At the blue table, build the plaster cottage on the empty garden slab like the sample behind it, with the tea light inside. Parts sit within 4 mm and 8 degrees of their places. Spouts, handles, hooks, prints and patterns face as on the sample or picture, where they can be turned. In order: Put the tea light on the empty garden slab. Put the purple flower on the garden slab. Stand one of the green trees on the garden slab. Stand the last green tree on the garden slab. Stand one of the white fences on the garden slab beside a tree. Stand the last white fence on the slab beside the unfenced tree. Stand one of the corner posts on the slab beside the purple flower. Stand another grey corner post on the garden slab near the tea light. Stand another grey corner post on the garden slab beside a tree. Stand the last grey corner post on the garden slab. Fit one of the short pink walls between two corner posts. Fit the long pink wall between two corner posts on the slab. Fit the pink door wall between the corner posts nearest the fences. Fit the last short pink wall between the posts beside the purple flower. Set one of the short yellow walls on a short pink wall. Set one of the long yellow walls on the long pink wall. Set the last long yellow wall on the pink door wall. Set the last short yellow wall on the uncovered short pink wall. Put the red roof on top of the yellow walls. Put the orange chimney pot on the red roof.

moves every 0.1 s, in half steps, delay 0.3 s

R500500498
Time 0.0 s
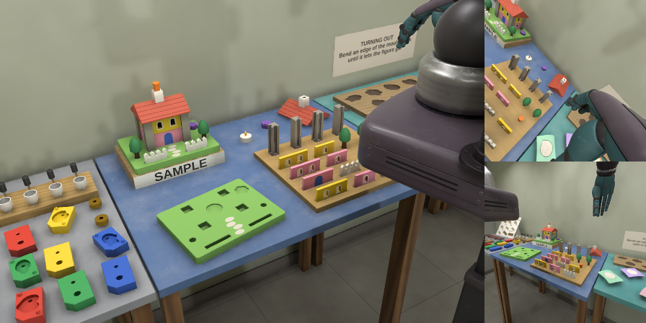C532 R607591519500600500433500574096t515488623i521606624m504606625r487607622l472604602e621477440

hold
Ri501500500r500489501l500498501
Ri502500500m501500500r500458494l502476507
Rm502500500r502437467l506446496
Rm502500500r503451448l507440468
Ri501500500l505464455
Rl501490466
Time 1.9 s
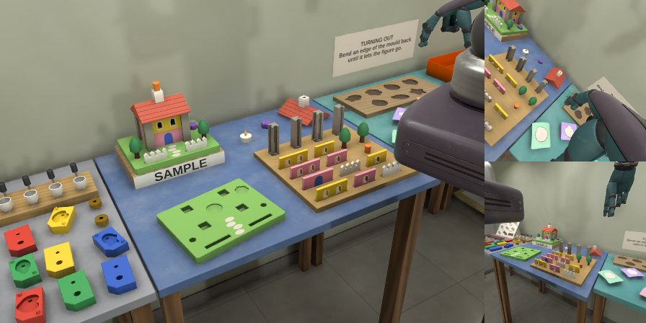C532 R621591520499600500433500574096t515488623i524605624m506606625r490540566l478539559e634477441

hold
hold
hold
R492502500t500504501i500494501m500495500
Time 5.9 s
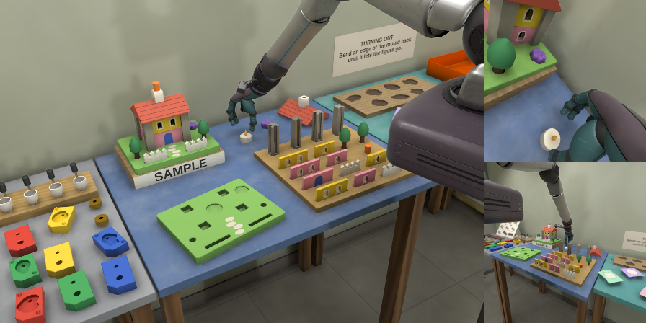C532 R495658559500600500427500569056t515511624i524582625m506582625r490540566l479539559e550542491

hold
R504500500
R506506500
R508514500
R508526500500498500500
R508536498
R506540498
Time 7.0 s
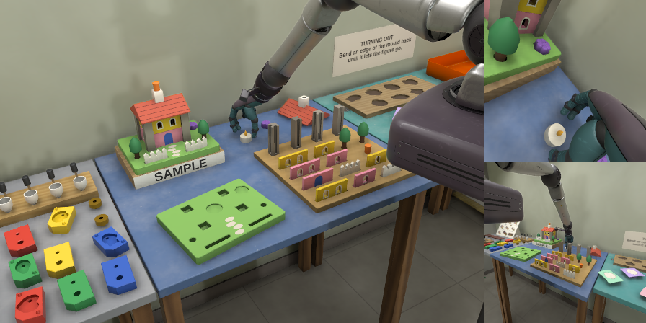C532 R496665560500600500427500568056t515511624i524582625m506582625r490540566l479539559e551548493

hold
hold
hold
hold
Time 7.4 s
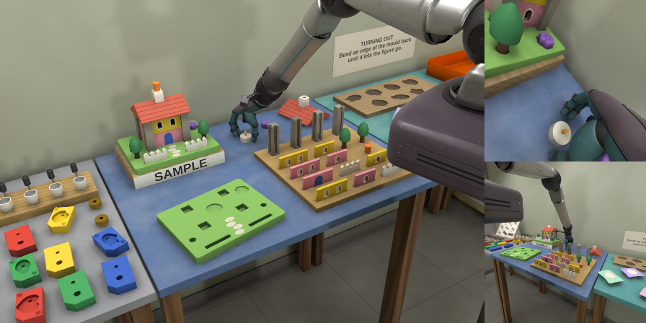C532 R496668560500600500427500568056t515511624i524582625m506582625r490540566l479539559e552551493

hold
R504496498
hold
hold
R502498498
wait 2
Rt500506500i500495500m500495500
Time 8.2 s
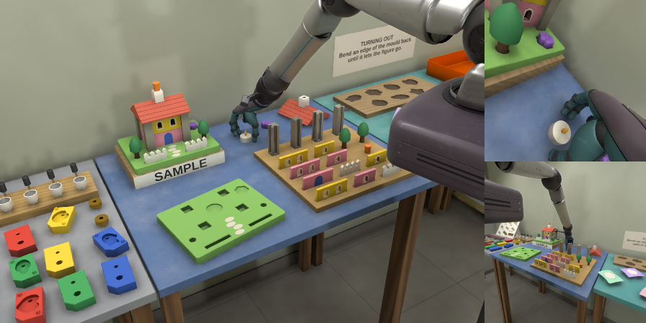C532 R496668560500600500427500568056t515511624i524582625m506582625r490540566l479539559e552551493

hold
Rt500506500i500495500m500495500
R502498498t500504500i500495500m500495500
Rt500504500i500495500m500496500
Rt500504500i500495500m500496500
Rt500504500i500495500m500496500
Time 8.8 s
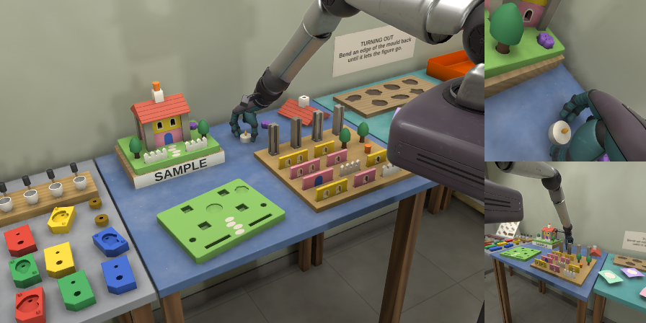C532 R496668560500600500427500568044t515517624i524577625m506577625r490540566l479539559e552551493

Rt499504500i500495500m500496500
Rt499504500i500495500m500496500
Rt500499500i500499500m500496500
Rm500496501
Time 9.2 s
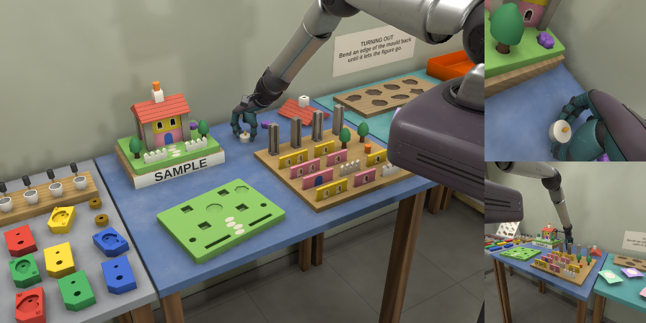C532 R496668560500600500427500568034t516522624i524570626m506571625r490540566l479539559e552551493

Rt501503499i500498499m501500500
Rt500509498i500495499m500500499r500500498l500500499
Rt500507499i500497499r500500497l500500497
R502494498r500500497
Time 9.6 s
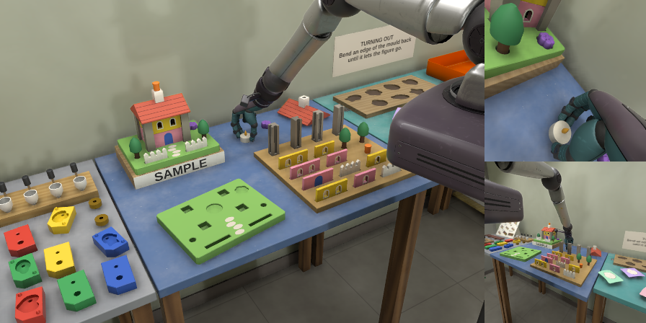C532 R496668560500600500427500568032t515521625i524569626m506567626r490540566l479539559e552551493

R502486498i499496499m500498499r500500497l501500497
R502470494l500501498
R500450488r500501498
R495436468t501506499m500498500l500501499
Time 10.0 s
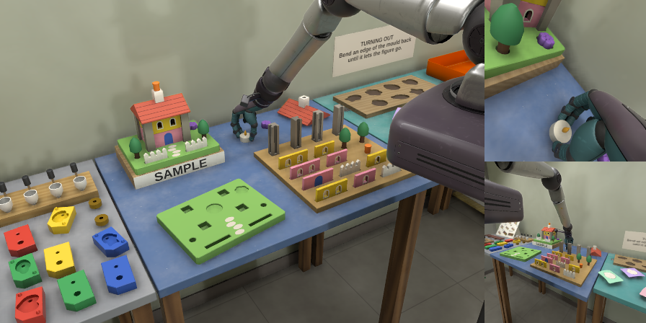C532 R496668560500600500427500568030t515523624i524568625m506569625r490540563l479539557e552551493

R488428440r500501498
R481436408l500500499
R477450385
R474468369498500500500t501507499
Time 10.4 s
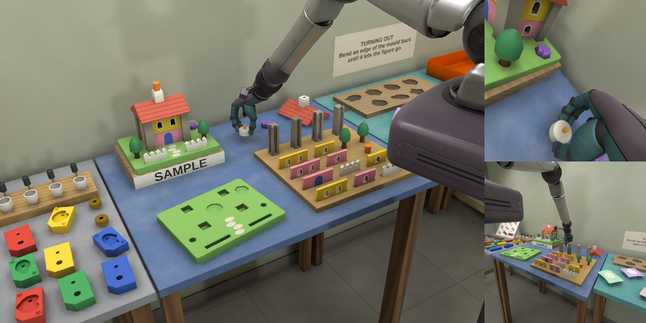C532 R495660557500600500427500568030t515523624i524568625m506568625r490541561l478540555e553544493

R472482363t501508499i499495499r499501499l500501499e524462501
R472492361r499501498e518480503
R470498359m500497499e506490500
R470500359l501500499
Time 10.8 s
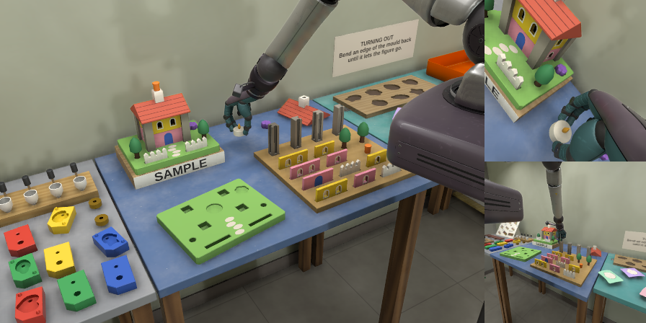C532 R491652539500600500427500568030t515523624i524568625m506568625r490541559l478540554e556530492

R470500359
R470500361
R472502361
R470502363e455510475
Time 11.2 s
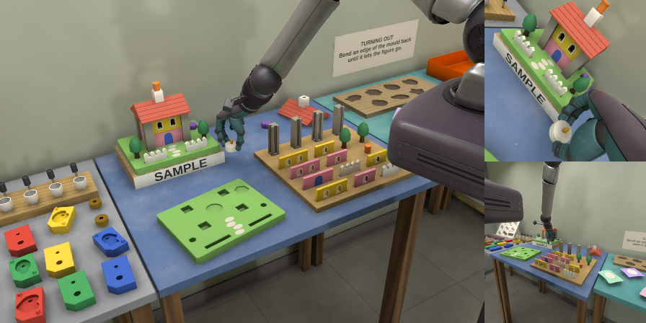C532 R486652515500600500427500568030t515523624i524568625m506568625r490542558l478541553e558527492

R472504365
R474508371
R475514377
R477522389
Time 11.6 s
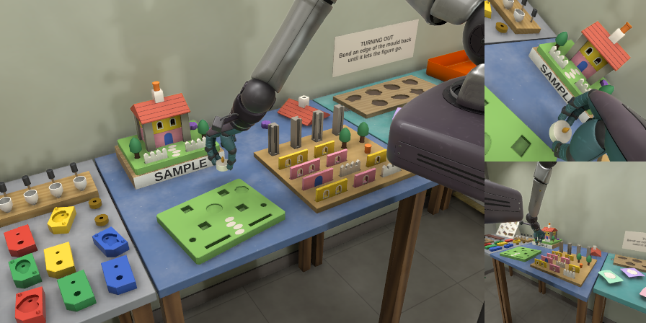C532 R481652493500600500427500568030t515523624i524568625m506568625r490542558l478541552e552527488

R481530408
R490534436
R495532466
R500522486
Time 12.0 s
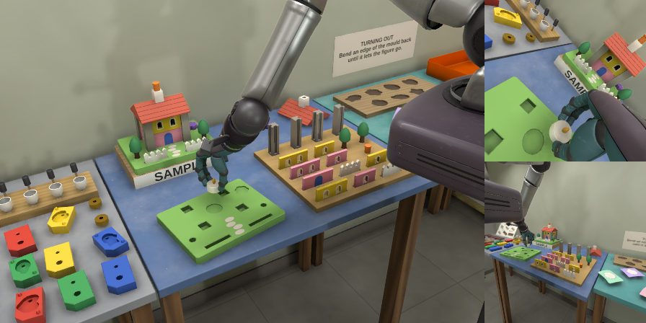C532 R476654475500600500427500568030t515523624i524568625m506568625r490542558l478541552e543530483

R502512496
Re502514506
hold
hold
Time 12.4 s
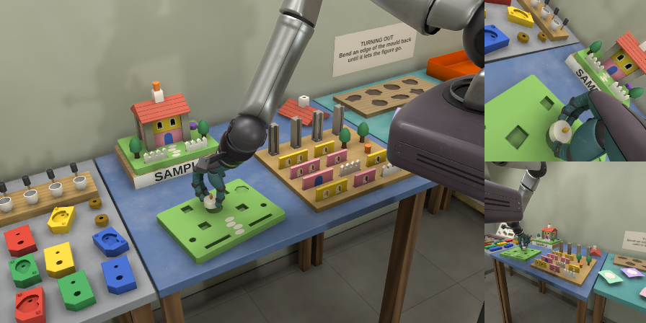C532 R475660467500600500427500568030t515523624i524568625m506568625r490542558l478541552e538535480

hold
hold
hold
R502498502
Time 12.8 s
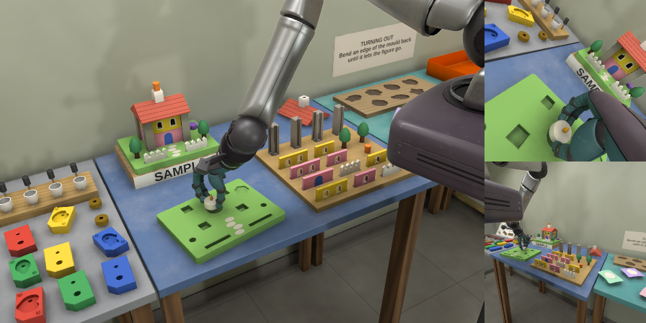C532 R475660467500600500427500568030t515523624i524568625m506568625r490542558l478541552e538537481

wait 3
R508498502
R512500502
R512504502
R510506500
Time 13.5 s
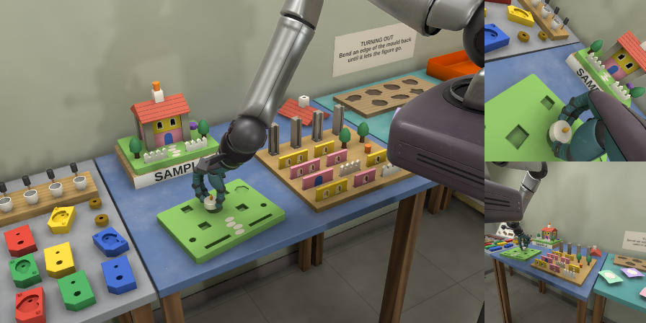C532 R475660467500600500427500568030t515523624i524568625m506568625r490542558l478541552e538537481

R506506500
R504504500
R502504500
R502506500
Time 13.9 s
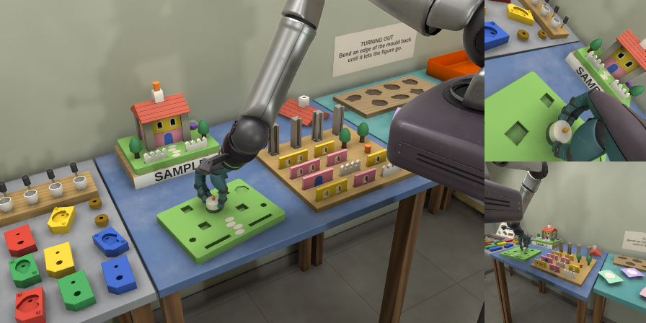C532 R476661467500600500427500568030t515523624i524568625m506568625r490542558l478541552e539537481

R502508500
R502510500
hold
hold
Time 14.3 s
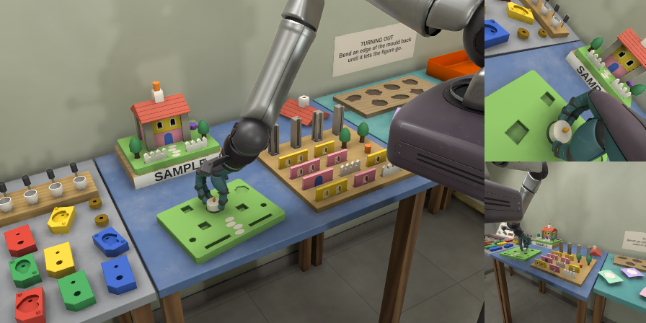C532 R476662467500600500427500568030t515523624i524568625m506568625r490542558l478541552e539538482

hold
Rt501505499i500497500m500498499
Rt500502500i500499500m500499500
Rt500499500i500501500m500501500
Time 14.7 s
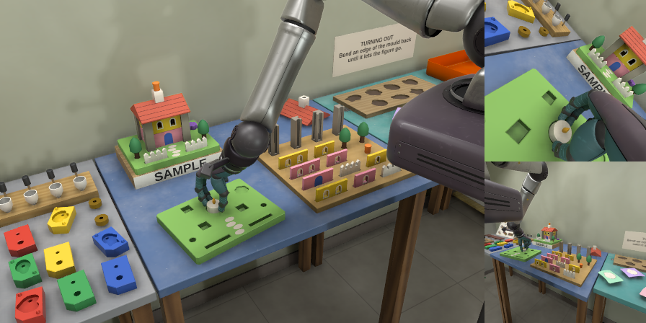C532 R476663467500600500427500568030t515523624i524568625m506568625r490542558l478541552e538539482

Rt500497500i500504500m500503500
Rt500495500i500505500m500505500
Rt500489500i500512500m500511500r500498503l500498502
Rt501489499i500513499m500509500r501497504l501498503
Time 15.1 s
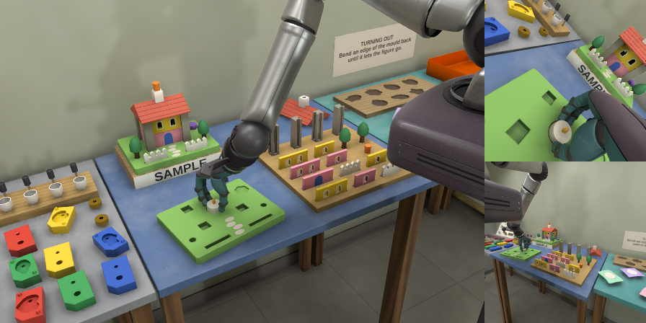C532 R476663467500600500427500568031t515522625i524569625m506569625r490542558l478541552e538539482

Ri500511499r500499506l501498503
Rt501500500i500504500l500500504
Rt500503501i500498501r500501503
Ri500496501r500500502l500500503
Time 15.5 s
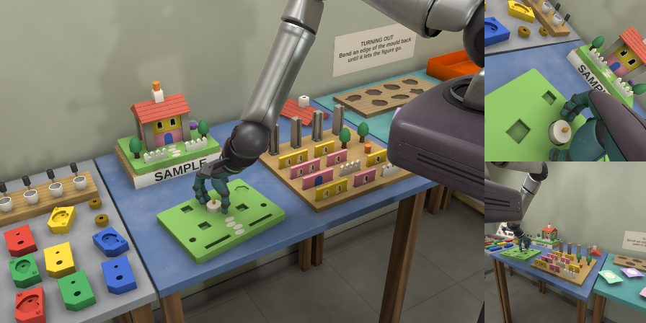C532 R476663467500600500427500568051t515513624i524580625m506579625r490540560l478539554e538539482

R502492500m500501501r500500502
R504482500t500501500i500499500
R504464500i500499500
R504448506
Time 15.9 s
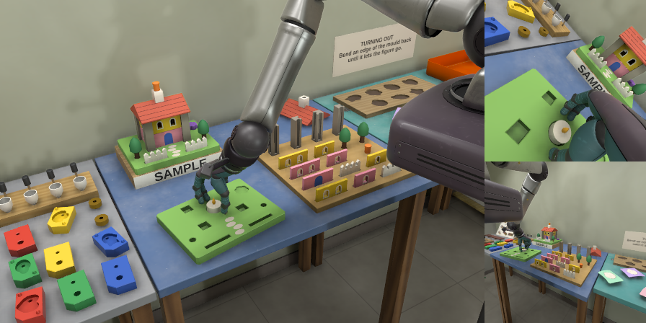C532 R476663467500600500427500568053t515513625i524582626m506580625r490540565l478539558e538539482

R507438532
R512438560500502500500
R517450594
R519464614500502500500e553466529
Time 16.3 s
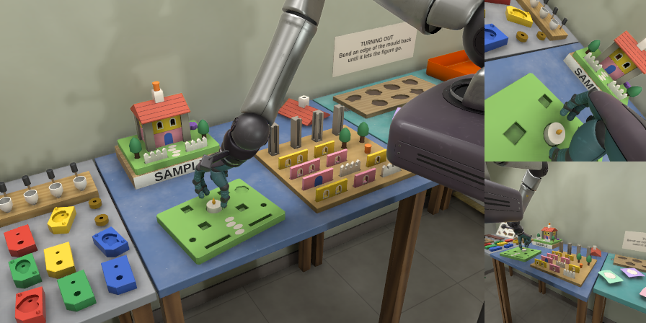C532 R476658468500600500427500568051t515514625i524580626m506581626r490540566l478539559e539535481

R522478629500502500500e555480532
R522488633
R524494633500502502500
R526498633
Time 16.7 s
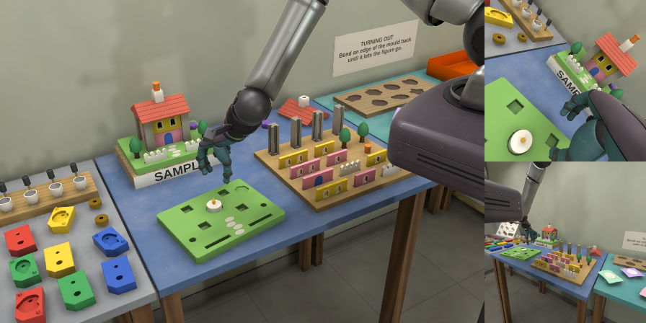C532 R478650483500600500427500569051t515514625i524580626m506581626r490540566l478539559e546526484

R528500633500504500500
R530500633e522508517
R532500633e516512516
R536500631502502502500e512512512
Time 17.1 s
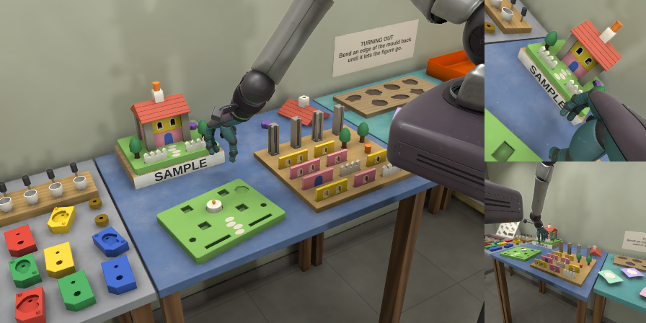C532 R482649505500600499428500570051t515514625i524580626m506581626r490540566l478539559e554525489

R540502631502502502500e498514504
R544502629e484516496
R548500627500504500500
R552500625
